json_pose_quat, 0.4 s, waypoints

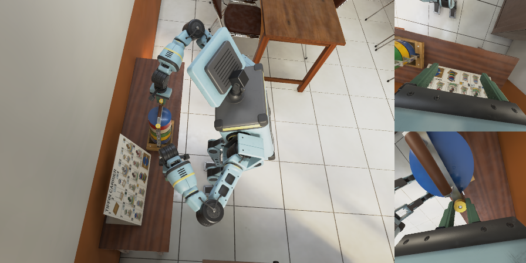R 469 -90 277, -1 -1 -100, 97 -25 0, 25. L 390 310 269, -1 -1 -100, 0 100 -1, 100. Base. Camera 354 791 1586, -7 -47 -88, -99 -4 10
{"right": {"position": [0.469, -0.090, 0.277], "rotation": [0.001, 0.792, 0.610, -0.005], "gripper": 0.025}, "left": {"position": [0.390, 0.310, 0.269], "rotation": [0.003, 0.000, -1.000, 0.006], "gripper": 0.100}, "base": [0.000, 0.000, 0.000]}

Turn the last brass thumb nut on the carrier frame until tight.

{"right": {"rotation": [0.001, 0.794, 0.608, -0.005], "gripper": 0.040}, "left": {"position": [0.390, 0.311, 0.269]}}
